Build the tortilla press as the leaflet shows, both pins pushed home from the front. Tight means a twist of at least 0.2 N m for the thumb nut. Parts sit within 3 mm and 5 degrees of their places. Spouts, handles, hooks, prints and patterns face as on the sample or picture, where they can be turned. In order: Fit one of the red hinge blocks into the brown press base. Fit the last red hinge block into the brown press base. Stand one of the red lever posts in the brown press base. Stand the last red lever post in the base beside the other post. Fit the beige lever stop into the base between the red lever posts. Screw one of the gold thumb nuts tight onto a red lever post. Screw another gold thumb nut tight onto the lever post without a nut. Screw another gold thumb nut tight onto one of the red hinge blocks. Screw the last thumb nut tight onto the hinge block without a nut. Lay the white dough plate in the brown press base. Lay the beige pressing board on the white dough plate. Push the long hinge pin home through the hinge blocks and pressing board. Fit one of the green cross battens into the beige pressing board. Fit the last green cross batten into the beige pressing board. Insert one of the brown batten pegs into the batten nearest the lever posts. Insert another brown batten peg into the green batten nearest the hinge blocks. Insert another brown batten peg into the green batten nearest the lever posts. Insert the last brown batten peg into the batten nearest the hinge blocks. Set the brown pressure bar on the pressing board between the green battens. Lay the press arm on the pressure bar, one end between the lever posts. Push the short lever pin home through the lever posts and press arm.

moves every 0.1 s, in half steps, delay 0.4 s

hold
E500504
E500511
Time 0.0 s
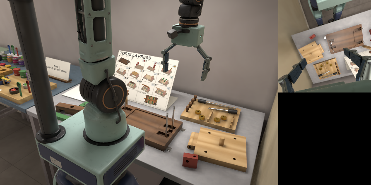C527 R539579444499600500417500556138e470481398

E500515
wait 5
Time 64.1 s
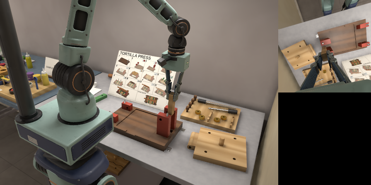C527 R533614457498600501415498553018e468487445

R499518498
hold
hold
hold
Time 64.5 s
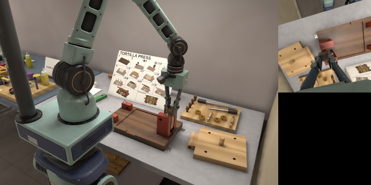C527 R533627457498600501415498553018e475491452

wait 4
R498504501
R499508503
R501510502500502500500
R500510500
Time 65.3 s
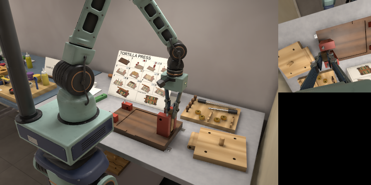C527 R532628457499600501415498553018e476492452

R500510500500500500500
R500508500
R500510500
R500510500
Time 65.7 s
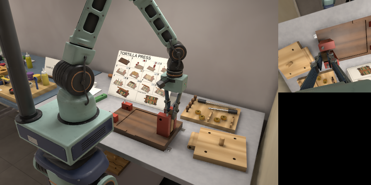C527 R532630457499600501416498554018e477492453

R500510500
R500510500
R500510500
R500510500
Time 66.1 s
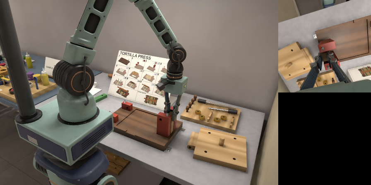C527 R532632457499600501416499554018e478493453

R500508500
R500500500
hold
hold
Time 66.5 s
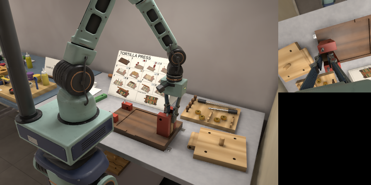C527 R532634457499600501416498554018e480494454

hold
hold
hold
R500500500500500500532
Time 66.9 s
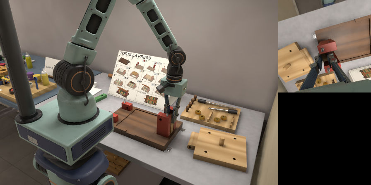C527 R532634457499600501416499554018e480494454

hold
hold
hold
hold
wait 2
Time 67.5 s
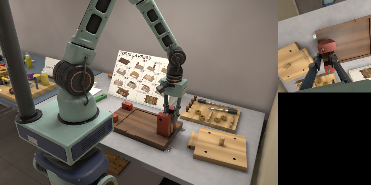C527 R532634457499600501416499554041e480494454

hold
R500484500
R500466500
R500444500
R503430501500498500500
R519426507500488500500
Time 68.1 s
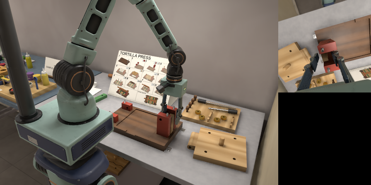C527 R532633457499600501416498554051e479494453

R537434514498472501500
R566468525498454501500
R585500533500438500500
R592518536500434500500
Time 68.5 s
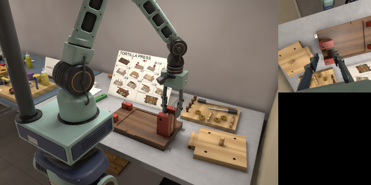C527 R534618458499600501414499550051e471489448

R592520536500434500500
R594520535502432499500
R594520535502432499500
R594520535501432497500
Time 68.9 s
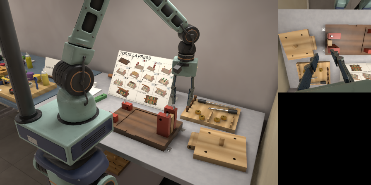C527 R548615463498600500401498517051e481494452

R592520536501432497500
R592520536501432497500
R594520535502432496500
R591520535503434498500
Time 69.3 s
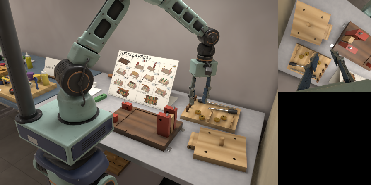C527 R571620472498600499409498460051e498507455

R588524534502436499500
R572540528501450497500
R551554520501464497500
R525550510501480497500
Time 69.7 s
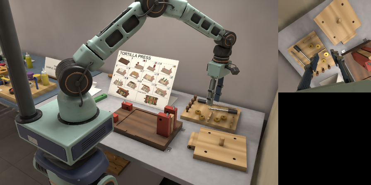C527 R592624480498600499441498419051e514525456

R509538504
R501518502
R500506500
hold
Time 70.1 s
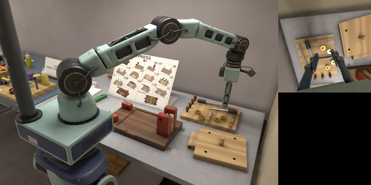C527 R603633484498600499466498406051e523544457

hold
hold
hold
hold
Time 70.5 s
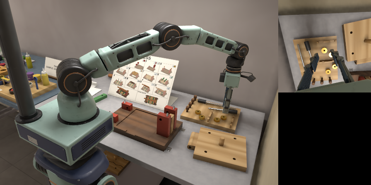C527 R603636484499600499467499406051e523545457

R500516500
R500532500
R500544500
R500548500502500499500
R500544500
R500536500
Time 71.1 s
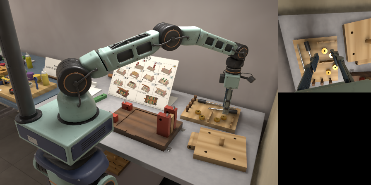C527 R603641484499600499467499406051e524546457

R501520502
hold
hold
hold
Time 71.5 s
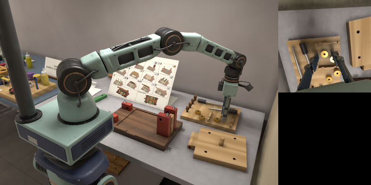C527 R603650484500600500467500406051e525551457

R500500500500500500460
R500500500500500500460
R500500500500500500460
R500500500500500500460
hold
